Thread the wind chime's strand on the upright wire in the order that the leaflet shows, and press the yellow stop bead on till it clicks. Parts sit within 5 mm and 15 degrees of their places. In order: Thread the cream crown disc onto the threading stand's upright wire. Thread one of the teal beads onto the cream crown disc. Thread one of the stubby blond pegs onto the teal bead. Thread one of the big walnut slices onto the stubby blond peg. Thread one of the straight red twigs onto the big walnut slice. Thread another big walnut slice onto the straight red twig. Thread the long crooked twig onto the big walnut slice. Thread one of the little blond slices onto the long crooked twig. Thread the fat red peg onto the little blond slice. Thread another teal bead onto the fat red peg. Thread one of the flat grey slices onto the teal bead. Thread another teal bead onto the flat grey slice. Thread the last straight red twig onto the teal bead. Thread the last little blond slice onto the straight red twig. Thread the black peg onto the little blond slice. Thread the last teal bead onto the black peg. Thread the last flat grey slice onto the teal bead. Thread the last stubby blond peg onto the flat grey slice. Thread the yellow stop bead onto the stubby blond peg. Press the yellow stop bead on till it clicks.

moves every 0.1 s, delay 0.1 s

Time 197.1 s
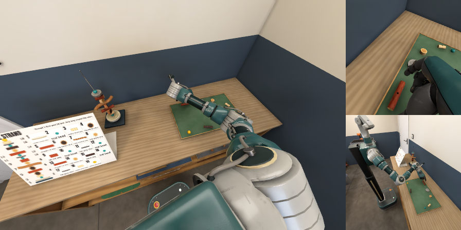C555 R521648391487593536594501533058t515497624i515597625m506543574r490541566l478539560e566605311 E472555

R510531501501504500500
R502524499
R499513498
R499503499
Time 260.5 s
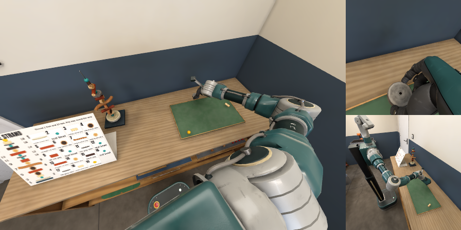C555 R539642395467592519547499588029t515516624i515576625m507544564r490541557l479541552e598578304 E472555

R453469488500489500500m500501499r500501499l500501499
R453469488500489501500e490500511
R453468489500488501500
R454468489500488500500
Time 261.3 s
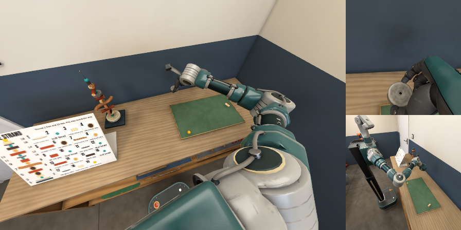C555 R501617386463592507517499599030t515516624i515576625m507545563r490542556l478542551e587581313 E472555

R453469488500489500500
R453469489500489500500e470499520
R453469488500489501500
R453468488500489501500
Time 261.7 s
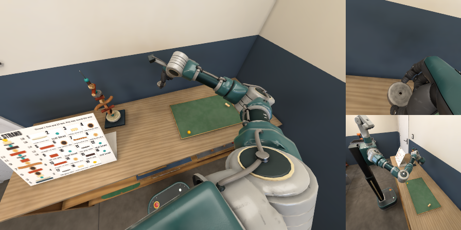C555 R482604382462593501501499600030t515516624i515576625m507545563r490542556l478542551e576582321 E472555

R453468488500489500500
R453468489500488500500
R453469488500488500500
R453469488500489500500
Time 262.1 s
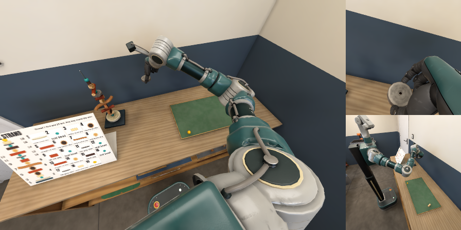C555 R463592377462592495484499599030t515516624i515576625m507545563r490542556l478542551e561580328 E472555

R453468488501489500500e459483513
R453468488501489501500
R454468488501489501500
R453469488500489500500
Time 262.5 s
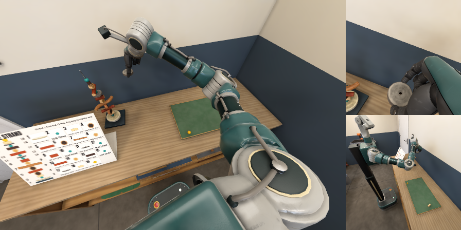C555 R444579372463592489469499595030t515516624i515576625m507545563r490542556l478542551e544574334 E472555

R453468488500489500500
R453469488500489500500
R453473488501489501500
R452479488501489501500
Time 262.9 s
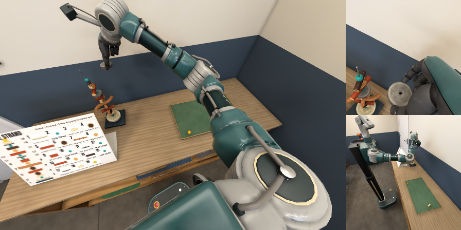C555 R426567368466593483454499589030t515516624i515576625m507545563r490542556l478542551e526566335 E472555

R450490487501489500500
R449501487500490500500
R459510488500493500500e468495489
R472514492501496501500t502509499r500501500e480499493
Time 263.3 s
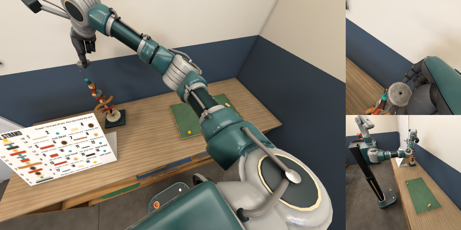C555 R406564363469593478441499581030t515516624i515576625m507545563r490542556l478542551e508560332 E472555

R487509496
hold
hold
R500500498
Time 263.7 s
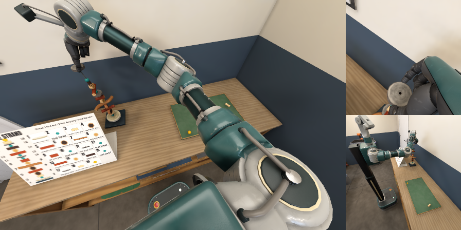C555 R401567362469593478439498579030t516516624i515576625m507545563r490543556l478542551e503559330 E472555

hold
R499501497
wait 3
R500501498
R500503499
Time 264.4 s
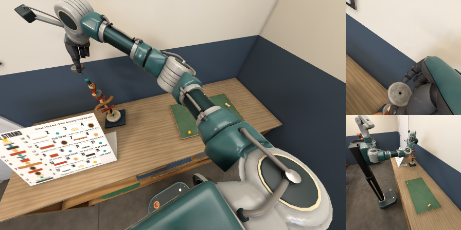C555 R400568361469592478439498580030t516516624i515576625m507545563r490543556l478542551e503560330 E472555

R500504499
R500505499
R500505498
R500505498t500509499
